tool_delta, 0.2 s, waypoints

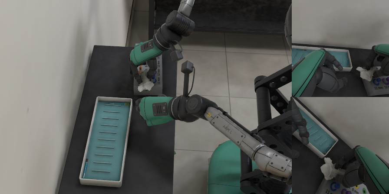R -10 893 862, -1 100 0, -100 -1 -6, 6, tips 12 30 125, 24 53 126, 7 50 127, -10 43 56, -22 41 51. L 8 872 749, -11 71 70, 99 0 17, 10, tips 15 -29 124, 15 -65 126, 6 -44 74, -10 -40 66, -22 -39 60. Base. Camera 960, 0 75 66, 100 0 0

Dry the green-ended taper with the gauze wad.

R497505501500500498494t506534486i496484493m497482489r500500500l500500500 L500500500t500500500i500500500m500500500r500500500l500500500 B500500500
